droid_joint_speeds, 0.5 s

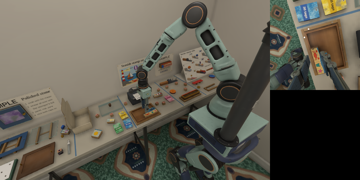R joints -24 31 22 115 -19 37 -32, 356 294 906, 0 0 -100, 100 0 0, 34. Torso joints 379. Base. Camera -219 572 1519, 76 -29 -58, -42 -90 -11

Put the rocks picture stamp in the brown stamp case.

[0.00, 0.00, 0.00, 0.00, 0.00, 0.00, 0.00, 0.75, 0.000, 0.000, 0.041, 0.000]
